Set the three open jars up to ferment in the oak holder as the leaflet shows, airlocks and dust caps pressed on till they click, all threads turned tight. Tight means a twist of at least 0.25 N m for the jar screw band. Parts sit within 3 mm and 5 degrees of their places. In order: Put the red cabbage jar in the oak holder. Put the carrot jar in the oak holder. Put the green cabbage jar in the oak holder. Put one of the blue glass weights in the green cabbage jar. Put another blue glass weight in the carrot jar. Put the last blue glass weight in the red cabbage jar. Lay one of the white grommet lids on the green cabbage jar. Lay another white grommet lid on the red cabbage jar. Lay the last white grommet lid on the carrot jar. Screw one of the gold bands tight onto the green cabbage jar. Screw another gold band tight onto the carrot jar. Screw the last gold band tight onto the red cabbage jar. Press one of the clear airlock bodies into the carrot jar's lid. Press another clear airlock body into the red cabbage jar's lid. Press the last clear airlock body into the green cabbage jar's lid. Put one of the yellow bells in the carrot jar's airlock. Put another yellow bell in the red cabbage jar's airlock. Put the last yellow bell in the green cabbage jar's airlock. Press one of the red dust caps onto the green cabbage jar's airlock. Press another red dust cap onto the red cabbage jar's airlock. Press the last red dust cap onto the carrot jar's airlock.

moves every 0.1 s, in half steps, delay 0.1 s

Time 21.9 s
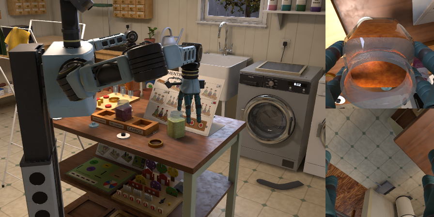C520 R526606523500600500479500598112t519434631i519566631m481566631r481434631e492546454 L457615698500600500566500425071t519542631i519455631m481455631r481543631e389574666

hold
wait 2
B501499502
B502494510
B504488522
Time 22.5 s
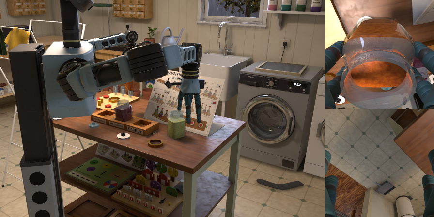C520 R526606523500600500479500598112t519434631i519566631m481566631r481434631e493546454 L457615698500600500566500425071t519542631i519455631m481455631r481543631e389574666

B506481535
B509475545
B511470554
B513466563
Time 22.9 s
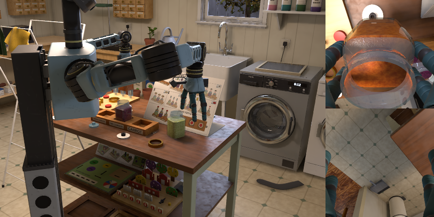C520 R531606528500600500470500595112t519434631i519566631m481566631r481434631e504546455 L446615695500600500573500432071t519542631i519455631m481455631r481543631e381574657

B515462570
B516460575
B517458578
B518457580
